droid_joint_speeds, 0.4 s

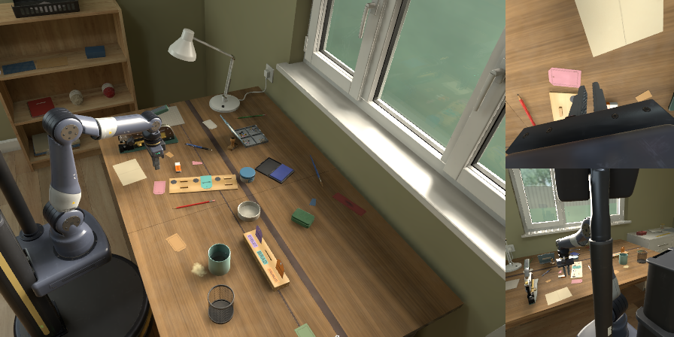R joints -7 20 87 0 73 16, 462 54 824, 0 0 -100, 15 99 0, 14. Torso joints 266. Base. Camera -30 -1145 1929, 49 57 -66, 79 -62 5

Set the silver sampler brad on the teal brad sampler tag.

[0.38, 0.37, -0.60, 0.00, 0.22, -0.38, 0.88, 0.000, 0.000, 0.000, 0.000]
